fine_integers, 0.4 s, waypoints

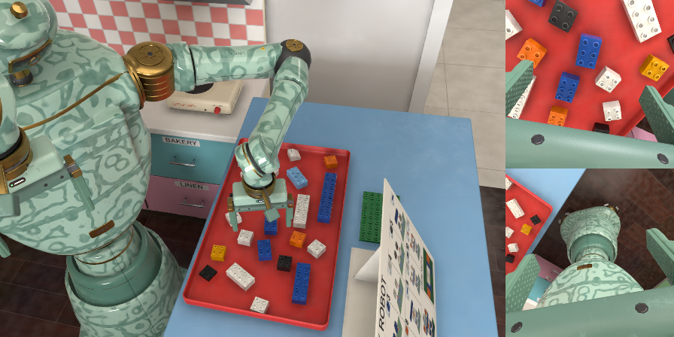R 404 -78 473, 0 0 -100, 0 -100 0, 110. L 379 296 128, 0 -1 -100, -55 -84 1, 110. Base. Camera 893 -48 964, -58 37 -73, 59 80 -6
40425,-7803,47316,31414,15,12,11000,37866,29601,12804,30047,-8909,88,11000,0,0,0

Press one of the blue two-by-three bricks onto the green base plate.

40415,-7816,47323,31414,14,13,11000,37900,29546,10770,30114,-8780,101,7000,5,16,-3
